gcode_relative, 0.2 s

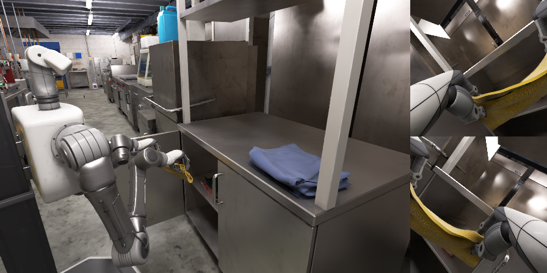R 518 -95 774, 51 2 -86, 86 5 51, 7, tips 15 32 136, 26 54 136, 4 56 137, -12 53 132. L 519 119 774, 51 0 -86, -86 0 -51, 4, tips 16 -33 135, 25 -53 135, 2 -54 136, -11 -51 131. Base. Camera -95 -913 1280, 65 69 -32, 72 -69 -2

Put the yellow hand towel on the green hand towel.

T1 G91 G1 X-0.2 Y-0.1 Z-18.7 A0.0 B0.0 C0.0 S0.0
T2 G91 G1 X-0.6 Y0.1 Z-18.8 A0.0 B0.0 C0.0 S0.0
